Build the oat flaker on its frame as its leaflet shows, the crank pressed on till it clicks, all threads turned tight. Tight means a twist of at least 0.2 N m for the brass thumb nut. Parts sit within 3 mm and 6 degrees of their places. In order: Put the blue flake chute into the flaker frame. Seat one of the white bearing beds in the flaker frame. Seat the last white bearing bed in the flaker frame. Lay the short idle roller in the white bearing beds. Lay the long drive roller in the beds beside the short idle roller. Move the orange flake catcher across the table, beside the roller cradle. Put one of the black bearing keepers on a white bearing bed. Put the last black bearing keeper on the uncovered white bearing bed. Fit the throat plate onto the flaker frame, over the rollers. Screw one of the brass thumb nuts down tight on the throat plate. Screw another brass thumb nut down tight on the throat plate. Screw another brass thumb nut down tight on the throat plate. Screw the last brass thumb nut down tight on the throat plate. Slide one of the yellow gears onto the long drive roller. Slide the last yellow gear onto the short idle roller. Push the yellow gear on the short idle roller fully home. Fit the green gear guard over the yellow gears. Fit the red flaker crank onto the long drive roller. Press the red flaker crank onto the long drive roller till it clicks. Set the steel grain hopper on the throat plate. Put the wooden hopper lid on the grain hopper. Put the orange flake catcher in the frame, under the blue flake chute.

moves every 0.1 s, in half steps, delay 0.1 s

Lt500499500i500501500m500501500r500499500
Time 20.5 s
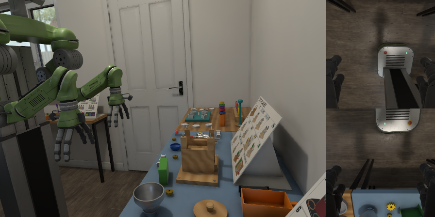C512 R415569424500600500524500597126t518426647i518574647m482574647r482426647e344534435 L435570513500600500476500403126t518574647i518426647m482426647r482574647e366534532

R503496495499498498500t500506500i500494500m500494500r500506500 L504500501500498500500t500494500i500506500m500506500r500494500
R508490490499496498500t500512500i500489500m500489500r500511500 L513502501500496500500t500488500i500512500m500512500r500488500
R508490490498496499500t500511500i500489500m500489500r500511500 L529508499500490500500t500489500i500512500m500512500r500488500
Rt500509499i500490499m500490499r500510499 L547514498500486500500t500491500i500511500m500511500r500489500
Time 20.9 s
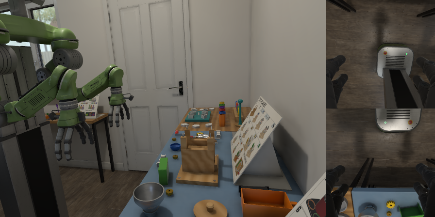C512 R416568422501600500523500597114t518435647i518565647m482565647r482435647e345534435 L437570513500600500478500402114t518565647i518435647m482435647r482565647e367534532

R502498499t500506500i500489500m500489500r500511500 L543512499500486500500t500494500i500511500m500511500r500489500
Rt500505500i500489500m500489500r500511500 L523504500t500495500i500511500m500511500r500489500
Rt500506500i500488500m500488500r500512500 Lt500495500i500511500m500511500r500489500
Rt500507500i500489500m500489500r500511500 Lt500493500i500511500m500511500r500489500
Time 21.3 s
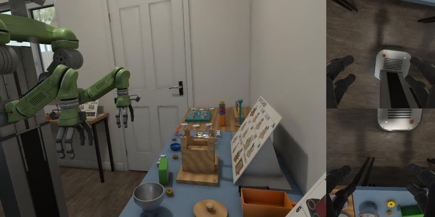C512 R417568422501600499522501598093t518443647i518552647m482552647r482448647e345533435 L444572512499600500485500401092t518556647i518448647m482448647r482552647e374536530

Rt500508500i500489500m500489500r500511500 Lt500492500i500504500m500504500r500496500
Rt500508500i500488500m500488500r500512500 Lt500491500i500505500m500505500r500495500
Rt500508500i500488500m500488500r500512500 Lt500491500i500504500m500504500r500496500
R498500501t500509500i500488500m500488500r500512500 L498498501t500499500i500507500m500507500r500493500
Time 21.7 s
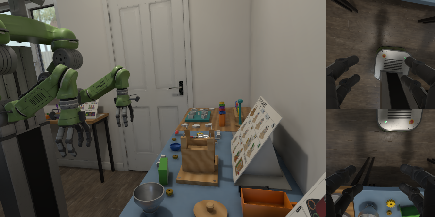C512 R416568422501600499522501598070t518453647i518539647m482539647r482461647e345533435 L444572512500600500485500401075t518547647i518456647m482456647r482544647e374536530

Rt500509500i500494500m500494500r500506500 Lt500485498i500528495m500528495r500472495
Rt500511500i500495500m500495500r500505500 Lt500499500i500501500m500501500r500499500
Rt500512500i500496500m500496500r500504500 Lt500492499i500505499m500505499r500495499
Rt500504499i500491498m500491498r500509498 L498500501t500504500i500486501m500486501r500514501
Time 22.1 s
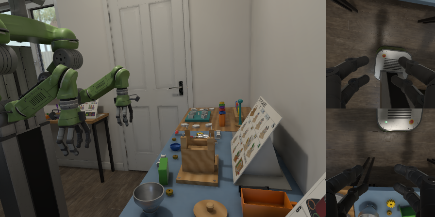C512 R416568422501600499522501598049t518465647i518530647m482530647r482470647e345533435 L444572512500600500485500401052t518538646i518470646m482470646r482530646e374536530

R498498501t500501500i500499500m500499500r500501500
Rt500503500i500499500m500499500r500501500
Rt500516496i500481494m500481494r500519494
R499498498499500498500t500502500i500501500m500501500r500499500 L500500500
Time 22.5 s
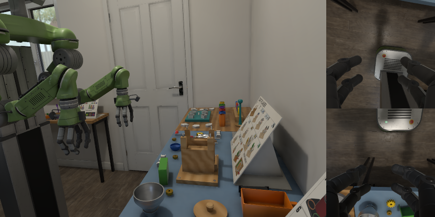C512 R416568422501600499522501598040t518471647i518526646m482526646r482474646e345533435 L444572512500600500485500401065t518540646i518460646m482460646r482540646e374536530

R505494488499496496500t500499501 L513502501500496500500
R514486476497490495500 L529508501500490500500
R531474454492482492500 L558514499499482498500
R546460432487474489500 L584522496499474498500e575516484
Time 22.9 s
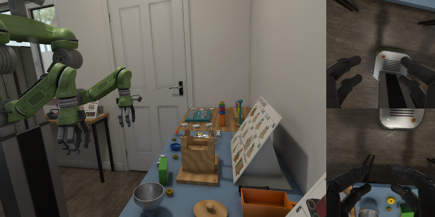C512 R418566419504600497517502598037t518473647i518526646m482526646r482474646e346534435 L448573512499600500490500401065t518541646i518459646m482459646r482541646e377536529

R558448414484466488500e563502481 L607528497500466500500e593502484
R563440403480462489500e570498473 L621532497499462498500e603496483
R562440399478460487500e543498482 L626534498499460496500e609506484
R558438398476460488500 L628530497501460496500
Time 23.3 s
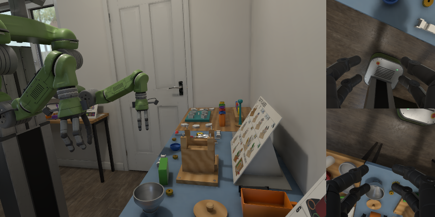C512 R431555400514598488493513599038t518473647i518527646m482527646r482473646e358533431 L471580512498600500514500401065t518541646i518459646m482459646r482541646e395537526

R545442395472458489500 L626530498501460496500
R531444390468454488500 L622532499499462496500
R513450385463450487500 L615536499498464494500
R500456384460448488500 L597540499498468494500
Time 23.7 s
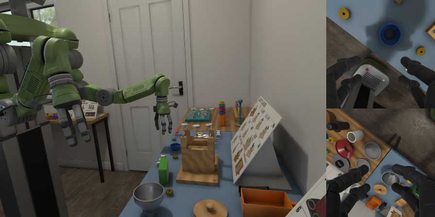C512 R440544377527593476465533588038t518473647i518527646m482527646r482473646e368530424 L497587511498600500541501409065t518541646i518459646m482459646r482541646e420536523

R490462391458452490500 L557546497498480494500
R488466406461460494500 L520546499
R488476433470472496500 L500530500
R492486461481482497500
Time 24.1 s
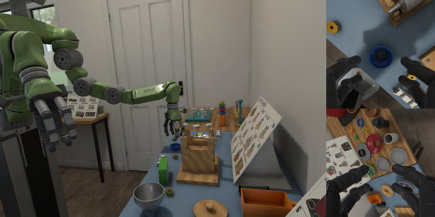C512 R440536355541584463443555561038t518473647i518527646m482527646r482473646e368532418 L508596511499600500551500414065t518541646i518459646m482459646r482541646e431535522

R495492483
hold
hold
L498500501
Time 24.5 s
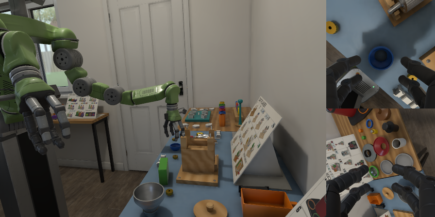C512 R439535352544581461440559555038t518473647i518527646m482527646r482473646e368533417 L508596511500600500551500414065t518541646i518459646m482459646r482541646e431536522

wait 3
R497498503
hold
hold
L498502501
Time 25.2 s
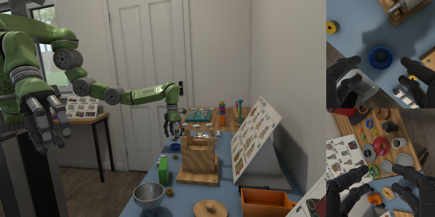C512 R439535352544581461440559555038t518473647i518527646m482527646r482473646e368533417 L508597511500600500551500414065t518541646i518459646m482459646r482541646e431536522

L501520502
L501540502
L499550502
L498548501t500497500i500503500m500503500r500497500
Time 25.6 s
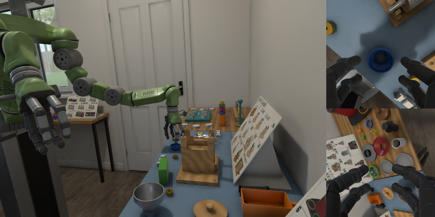C512 R439535352544581461440559555038t518473647i518527646m482527646r482473646e368533417 L508601511500600500551500414065t518541646i518459646m482459646r482541646e431537522

L498538501t500491500i500509500m500509500r500491500
L498524501t500488500i500512500m500512500r500488500
Lt500498500i500504500m500504500r500496500
Lt500492499i500512498m500512498r500488498
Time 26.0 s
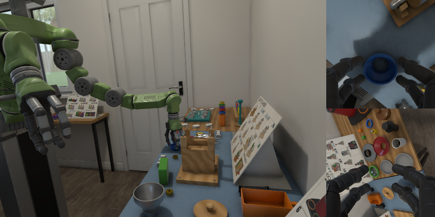C512 R439535352544581461440559555038t518473647i518527646m482527646r482473646e368533417 L508609511500600500551500414051t518533646i518466646m482466646r482534646e432538522

Lt500497500i500503500m500503500r500497500
Lt500490499i500513498m500513498r500487498
Lt500485496i500521494m500522494r500478494
L498500501t500483495i500525492m500526492r500475492
hold
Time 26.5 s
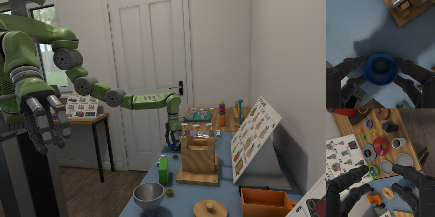C512 R439535352544581461440559555038t518473647i518527646m482527646r482473646e368533417 L508610511500600500551500414043t519529646i518470646m482470646r482530646e431539522

Lm500524493
Lr500476493
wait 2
L498482501
L498462501
L498432501
L496410501
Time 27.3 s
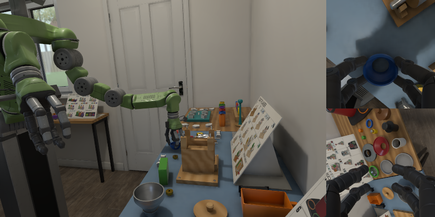C512 R439535352544581461440559555038t518473647i518527646m482527646r482473646e368533417 L508606511501600500551499414042t519529646i518470646m482470646r482530646e431538522

L498396501
L498394501
L498416501
L500444500
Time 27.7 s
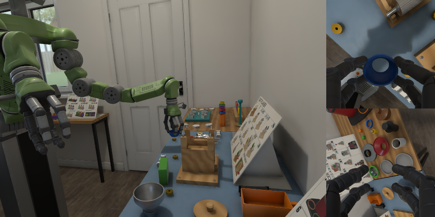C512 R439535352544581461440559555038t518473647i518527646m482527646r482473646e368533417 L508587511501600499551499414042t519529646i518470646m482470646r482530646e431533522

L500472500
hold
hold
hold
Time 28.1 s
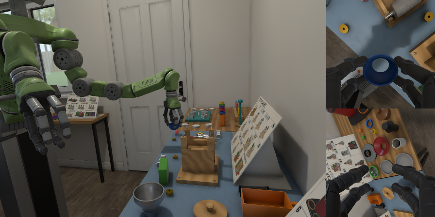C512 R439535352544581461440559555038t518473647i518527646m482527646r482473646e368533417 L508579511501600500551499414042t519529646i518470646m482470646r482530646e432529522

B502502498
B510508492
L499500502 B521516482
B532523473
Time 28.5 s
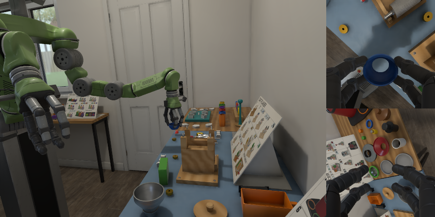C512 R439535352544581461441559555038t518473647i518527646m482527646r482473646e369533417 L509579510501600500550499414042t519529646i518470646m482470646r482530646e434529522

L510508506501500502500 B540530466
B547535461
B552537457
B553537456
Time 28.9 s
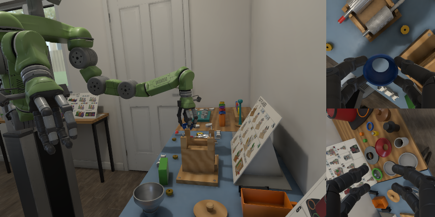C512 R445535351540581457446559560038t518473647i518527646m482527646r482473646e380533422 L529579502500600500542500409042t519529646i518470646m482470646r482530646e455529520

B551537457
B546534460
B540529466
B531522474
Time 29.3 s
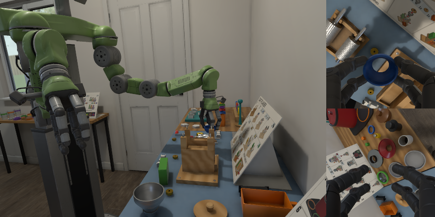C512 R452535348534581452454559567038t518473647i518527646m482527646r482473646e396533427 L555580487500600500531500405042t519529646i518470646m482470646r482530646e483529515

B520515483
B509507492
hold
hold
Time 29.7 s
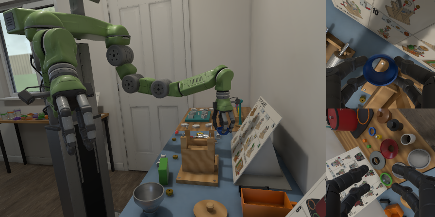C512 R455535347531581450458559569038t518473647i518527646m482527646r482473646e403533429 L565580480500600500525500403042t519529646i518470646m482470646r482530646e494529512

hold
hold
hold
hold
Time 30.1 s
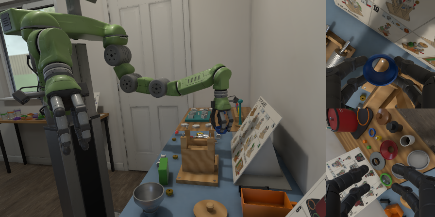C512 R453535347531581450458559569038t518473647i518527646m482527646r482473646e403533429 L564579480500600500526500403042t519529646i518470646m482470646r482530646e494529511

hold
L495496503
hold
hold
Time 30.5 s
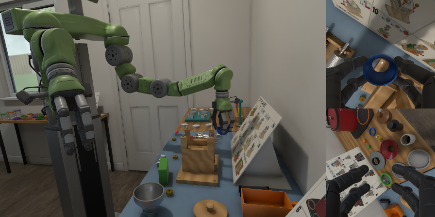C512 R455535347531581450458559569038t518473647i518527646m482527646r482473646e404533429 L565580480500600500526500403042t519529646i518470646m482470646r482530646e494529512

L498482499
L498462499500498500500
L493430496500494500500
L483408490500486500500
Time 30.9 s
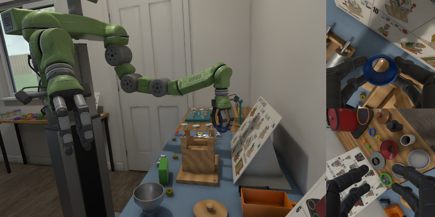C512 R454535346531581450458559569038t518473647i518527646m482527646r482473646e404533429 L564576480500600500526500403042t519529646i518470646m482470646r482530646e494527511

L467412478500472500500
L449434464500456500500i501524493m501524493r501476493
L430464448501440502500t499484495i501524493m501524493r501476493
L417486437501428502500i501524493m501524493r501476493
